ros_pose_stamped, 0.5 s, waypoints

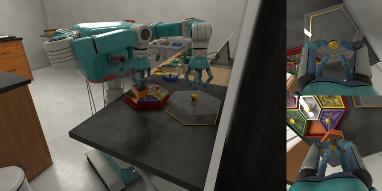R 413 -99 134, 0 0 -100, 60 -80 0, 7, tips 0 -12 123, 10 0 123, 0 9 122, -10 0 123. L 580 85 138, 7 3 -100, 91 40 8, 46, tips 0 30 123, 29 0 123, 0 -29 123, -29 0 123. Base. Camera 963 -539 431, -69 57 -45, 64 77 0
right_pose: {position: {x: 0.4132, y: -0.0985, z: 0.1342}, orientation: {x: 0.949, y: 0.316, z: 0.001, w: 0.000}}
right_gripper: {position: 0.0074}
right_thumb: {thumb_x: 0.0000, thumb_y: -0.0122, thumb_z: 0.1234}
right_index: {index_x: 0.0104, index_y: 0.0000, index_z: 0.1231}
right_middle: {middle_x: 0.0000, middle_y: 0.0086, middle_z: 0.1224}
right_ring: {ring_x: -0.0099, ring_y: 0.0000, ring_z: 0.1228}
left_pose: {position: {x: 0.5805, y: 0.0846, z: 0.1379}, orientation: {x: 0.548, y: 0.836, z: 0.034, w: 0.021}}
left_gripper: {position: 0.0457}
left_thumb: {thumb_x: 0.0000, thumb_y: 0.0296, thumb_z: 0.1227}
left_index: {index_x: 0.0293, index_y: 0.0000, index_z: 0.1228}
left_middle: {middle_x: 0.0000, middle_y: -0.0295, middle_z: 0.1230}
left_ring: {ring_x: -0.0294, ring_y: 0.0000, ring_z: 0.1231}
base: {forward: 0.0000, left: 0.0000, turn_left: 0.000}

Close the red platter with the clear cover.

right_pose: {position: {x: 0.3376, y: -0.0716, z: 0.1193}, orientation: {x: 0.911, y: 0.411, z: -0.002, w: 0.001}}
right_gripper: {position: 0.0000}
right_thumb: {thumb_x: 0.0000, thumb_y: 0.0028, thumb_z: 0.1144}
right_index: {index_x: -0.0106, index_y: 0.0010, index_z: 0.1101}
right_middle: {middle_x: 0.0000, middle_y: -0.0092, middle_z: 0.1115}
right_ring: {ring_x: 0.0081, ring_y: 0.0010, ring_z: 0.1118}
left_pose: {position: {x: 0.5794, y: 0.0761, z: 0.1161}, orientation: {x: 0.570, y: 0.821, z: -0.009, w: -0.002}}
left_thumb: {thumb_x: 0.0000, thumb_y: 0.0297, thumb_z: 0.1227}
left_index: {index_x: 0.0294, index_y: 0.0000, index_z: 0.1227}
left_middle: {middle_x: 0.0000, middle_y: -0.0296, middle_z: 0.1229}
left_ring: {ring_x: -0.0295, ring_y: 0.0000, ring_z: 0.1231}
base: {forward: 0.0001, left: 0.0000, turn_left: -0.001}
